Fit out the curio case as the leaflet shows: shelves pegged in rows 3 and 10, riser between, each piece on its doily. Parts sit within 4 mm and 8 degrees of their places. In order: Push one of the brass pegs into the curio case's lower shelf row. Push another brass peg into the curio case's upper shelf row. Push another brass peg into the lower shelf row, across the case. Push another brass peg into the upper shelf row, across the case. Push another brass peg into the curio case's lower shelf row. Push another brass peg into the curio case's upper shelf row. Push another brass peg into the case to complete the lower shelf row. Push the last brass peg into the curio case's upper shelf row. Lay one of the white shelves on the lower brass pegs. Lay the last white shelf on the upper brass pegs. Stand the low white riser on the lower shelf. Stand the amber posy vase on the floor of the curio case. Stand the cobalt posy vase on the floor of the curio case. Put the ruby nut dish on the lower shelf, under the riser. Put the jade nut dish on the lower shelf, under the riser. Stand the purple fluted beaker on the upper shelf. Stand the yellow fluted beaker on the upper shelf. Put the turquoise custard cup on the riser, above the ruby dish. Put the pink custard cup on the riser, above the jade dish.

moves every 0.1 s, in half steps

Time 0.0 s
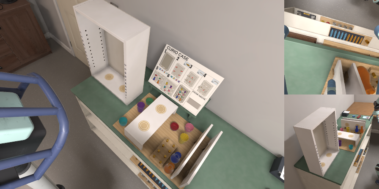C555 R562732242500600500444500583142t500418647i571541647m429541647e493616239

Rt500501500i499499500m501499500
Ri496498501m504498501
Rt500520506i483490505m517490505
Rt500525507i483490505m517490505
Rt500525506i483490504m517490504
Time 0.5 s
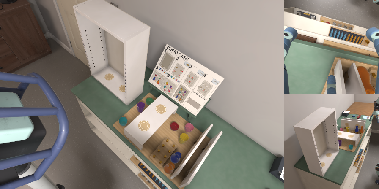C555 R562732242500600500444500583116t500435652i558533651m442533651e493616239

Rt500526502i483490502m517490502
Rt500520501i483490501m517490501
Rt500515499i483490500m517490500
Rt500510498i483490498m517490498
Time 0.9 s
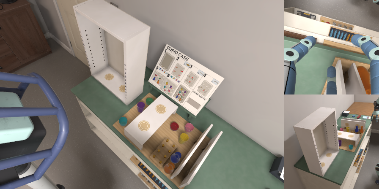C555 R562732242500600500444500583067t500462654i538522653m462522653e493616239

Rt500509497i485492497m515492497
Rt500509496i489494497m511494497
Rt500509495i492496496m508496496
Rt500508496i494496497m506496497
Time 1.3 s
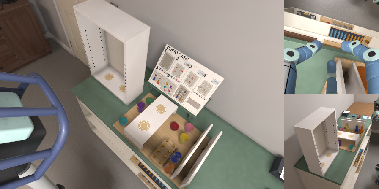C555 R562732242500600500444500583035t500474649i522513649m478513649e493616239

Rt500505497
Ri498499499m502499499 B500501500
B500503501
B501507503
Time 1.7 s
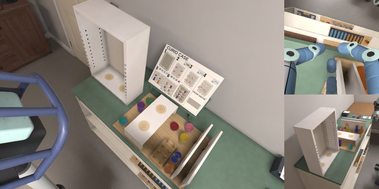C555 R562732242500600500444500583026t500479646i518511647m482511647e493616240

B501510504
B501514505
B501517506
B502520508
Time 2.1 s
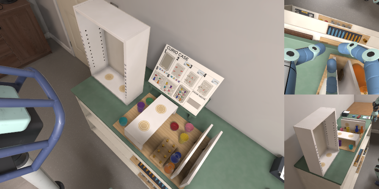C555 R560732248500600500443500582026t500479646i518511647m482511647e490616245

B502522509
B502525509
B502528510
B503530512
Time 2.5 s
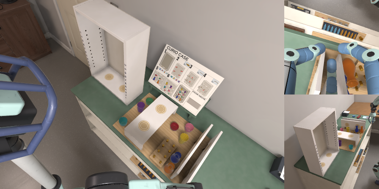C555 R554733259500600500441500581026t500479646i518511647m482511647e484616256

B503532512
B503534513
B503535513
B503536514
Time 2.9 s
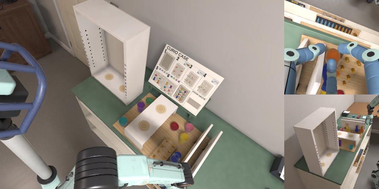C555 R545732278500600500437500578026t500479646i518511647m482511647e476616269

B503538514
B503539515
B503538515
B503539515
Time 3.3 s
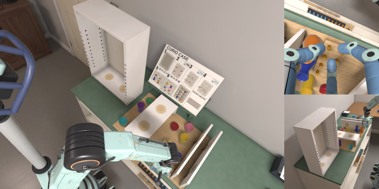C555 R534732296500600500434500575026t500479646i518511647m482511647e466616285

B503538514
B503538514
B503537514
B503536514
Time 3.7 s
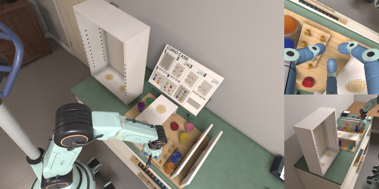C555 R523732314500600500431500572026t500479646i518511647m482511647e456616300

B503534513
B502533512
B502531512
B502529511
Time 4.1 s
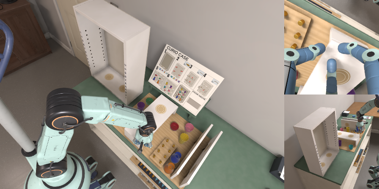C555 R514732327500600500428500570026t500479646i518511647m482511647e446616312

B503527510
B502524509
B502521508
B502518507
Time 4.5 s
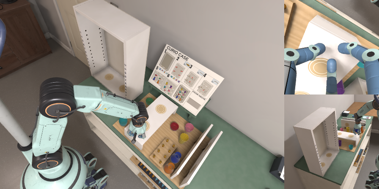C555 R505732340500600500426500567026t500479646i518511647m482511647e438616321

B501515506
B501512505
B501509503
B501505502
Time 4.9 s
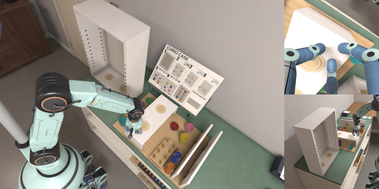C555 R501732345500600500425500566026t500479646i518511647m482511647e435616326

hold
hold
hold
hold
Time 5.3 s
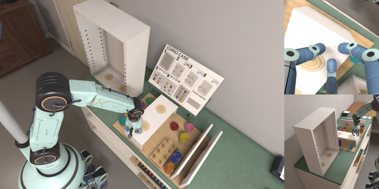C555 R500732346500600500425500566026t500479646i518511647m482511647e434616326

hold
R511500490503514501500t500501500i499499500m501499500
R522502477504528500500
R531502468506540499500
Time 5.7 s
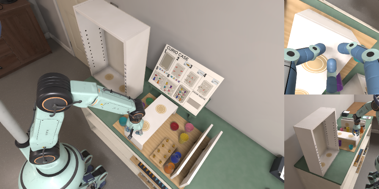C555 R502733344500600502432499574024t500480646i517510647m483510647e436617325

R536502466509548500500
R539500462511552499500
R542502459511554499500
R542502459509552500500
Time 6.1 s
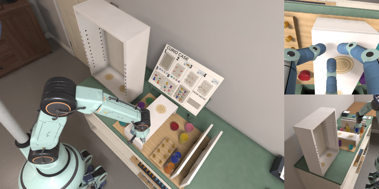C555 R511733336502600509465492593023t500480646i517510647m483510647e440618322

R541502461510552502500
R541502461512554501500
R541502461511554499500
R540502459511554499500
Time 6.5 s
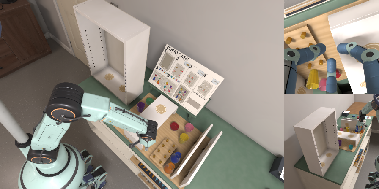C555 R520733327506599515505484599023t500480646i517510647m483510647e446621319

R540502459512552501500
R543502460512552501500
R539508462512550501500
R531520468511542499500
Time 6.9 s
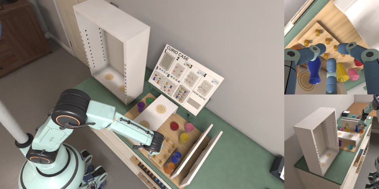C555 R529734319512597521542476587023t500480646i517510647m483510647e451623314

R524536477508532498500
R515554486504518500500
R506566495502508499500
R502564499
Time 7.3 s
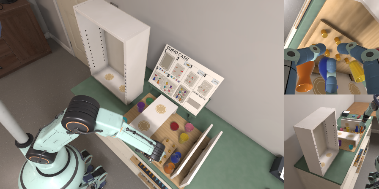C555 R533745316516596522556473578023t500480646i517510647m483510647e458628312

R500552500500502500500
R500532500
R500510500
hold
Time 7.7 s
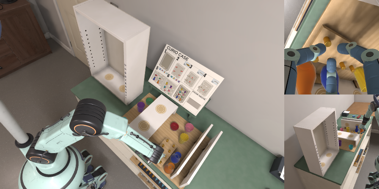C555 R533753316516596522557473578023t500480646i517510647m483510647e462631312

hold
R500512500
R500526500499498498500
R500530500
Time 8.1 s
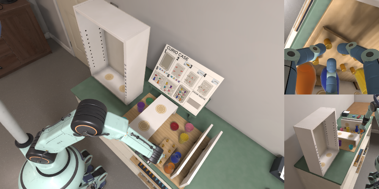C555 R533755316516596522556473578023t500480646i517510647m483510647e463632312

R499528498
R499524498
R500518500
R500510500
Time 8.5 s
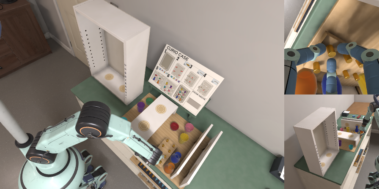C555 R533760315516596522556473578023t500480646i517510647m483510647e466635312

hold
hold
hold
Rt500504501i495497500m505497500
hold
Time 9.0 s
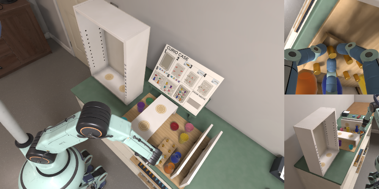C555 R533761315516596522556473578018t500483647i515508647m485508647e466635312

Rt500505500i495497500m505497500
Rt500506500i495497500m505497500
Rt500506500i495497500m505497500
Rt500505497i492496496m507496496
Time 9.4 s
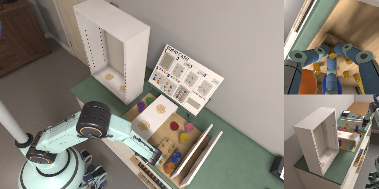C555 R533761315516596522556473578011t500487648i512507648m488507648e466635312

Rt500514491i480489486m520489486
Rt500523484i470483475m530483475
Rt500525483i469482473m531483473
Rt500524484i470483474m530483474
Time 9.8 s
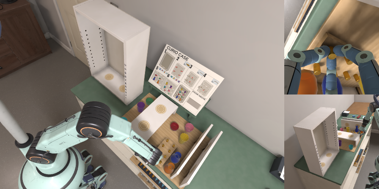C555 R533761315516596522556473578007t500488646i510506646m490506646e466635312

Rt500523485
hold
hold
hold
R500494500
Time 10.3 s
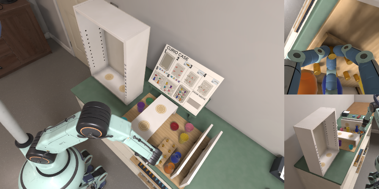C555 R533761315516596522556473578007t500488646i510506646m490505646e466635312

R500488500
R500476500
R501460502
R501442502
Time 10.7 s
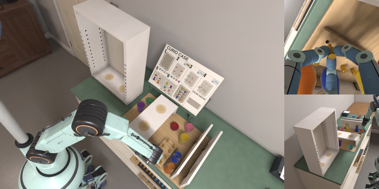C555 R533754315517596522556472578007t500488646i510506646m490505646e463632312

R498428501
R493420508504500503500
R482420522507498505500
R469430540512498510500
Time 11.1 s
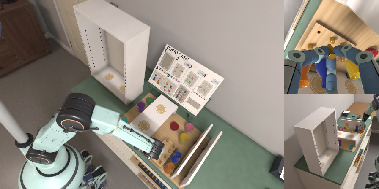C555 R530737319514596526556471578007t500488646i510506646m490505646e454625313

R452442560519498515500
R441454573523496520500
R433462581524496521500
R430466587525496523500
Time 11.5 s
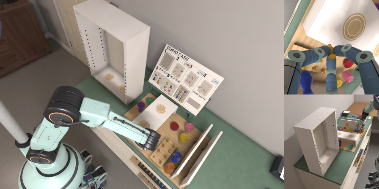C555 R516727335500591541559467574007t500488646i510506646m490505646e446620315

R428468593528494524500
R427472591526494525500i471482474m531484474
R429476590524496526500
R426480594525496528500
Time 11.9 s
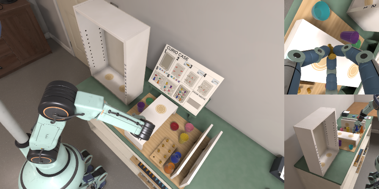C555 R500720356483581556563465569007t500488646i510506646m490506646e441618319

R425482594525496528500
R427486591524496526500
R426488594523496527500
R426492594521498528500
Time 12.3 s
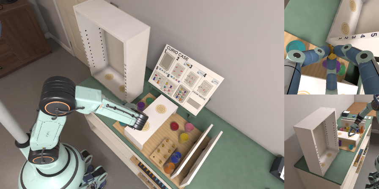C555 R483717376467566567568467566007t500488646i510506646m490506646e439618323

R425498594521498528500
R425502594521498528500
R426504594521498528500
R425508594519498528500
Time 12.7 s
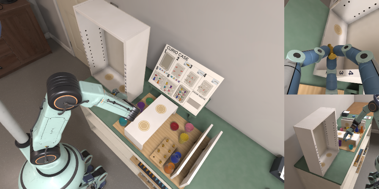C555 R466716397454548575573473562007t500488646i510506646m490506646e440620330

R426512594516498528500
R425516594516500528500
R426520594515500526500
R425524594514500527500
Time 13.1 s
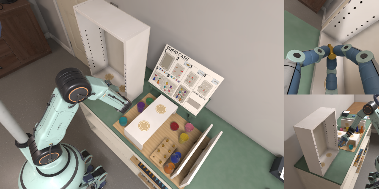C555 R449719418445530578577481561007t500488646i510506646m490506646e444626341

R425526594514500527500
R425530594514502527500
R426534592511502526500
R429536590510502524500
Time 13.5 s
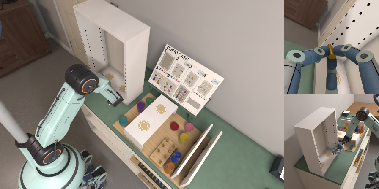C555 R435724435442514580580491560007t500488646i510506646m490506646e446637357

R434536590509502522500
R451534590507502519500
R475528587505502515500
R506518582503502510500
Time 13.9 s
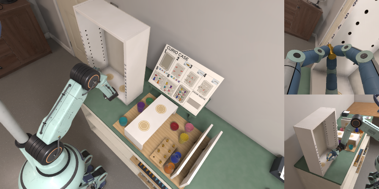C555 R424730457441501580580499559007t500488646i510506646m490506646e443650372

R532510580
R549506578
R555504577
R555504577
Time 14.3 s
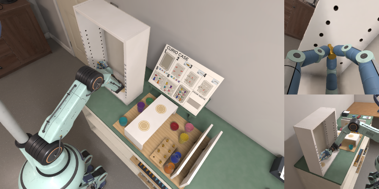C555 R434731474441500580580500559007t500488646i510506646m490506646e445660378

R552502575
R544502569
R532502562
R522504552
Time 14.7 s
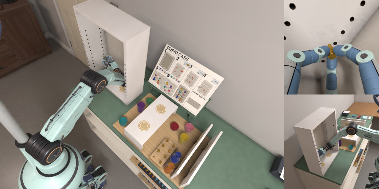C555 R442731489441500580580500559007t500488646i510506646m490506646e447671382

R514504540
R507502528
hold
R501500502
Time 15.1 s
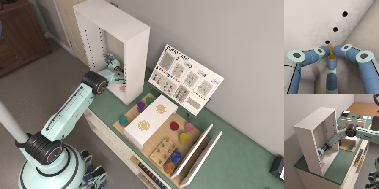C555 R444731493441500581581500559007t500488646i510506646m490506646e447676384

hold
hold
R497502504
R494502505t500523486i470483475
R491502505
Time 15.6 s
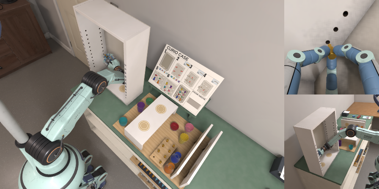C555 R443731494442500581581500558007t500488646i510506646m490506646e447676384

R491502505
R492500506
R495500507
R496504506
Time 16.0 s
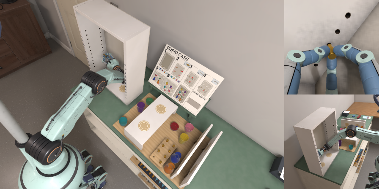C555 R441731495442500581581500558007t500488646i510506646m490506646e446676385

R496504506
R493502508
R489500510
R486500512
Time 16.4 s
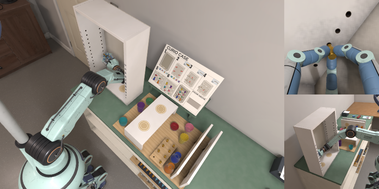C555 R441732496442500581581500558007t500488646i510506646m490506646e446677385

R499502503
hold
hold
R496500502
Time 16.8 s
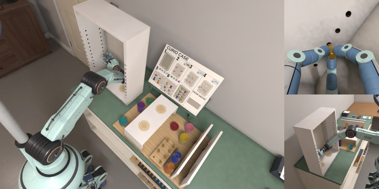C555 R441732496442500581581500558007t500488646i510506646m490506646e446677385

hold
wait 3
R500500500
R499500498
R499500498
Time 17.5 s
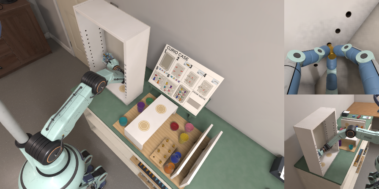C555 R441732495442500581581500558007t500488646i510506646m490506646e446677385

hold
hold
R498500501
R495500503i469483474m530483475
R492500506
